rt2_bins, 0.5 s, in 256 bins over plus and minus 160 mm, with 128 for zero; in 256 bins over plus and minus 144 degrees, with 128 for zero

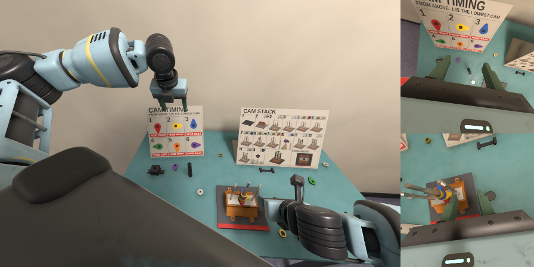R 382 -78 120, 54 25 -80, 42 -91 0, 42. L 456 339 335, 31 15 -94, 42 -91 0, 70. Base. Camera 93 39 597, 68 35 -65, 46 -89 0

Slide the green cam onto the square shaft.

0 202 56 110 125 133 127 131 128 128 128 128 128 128 93 128 128 128
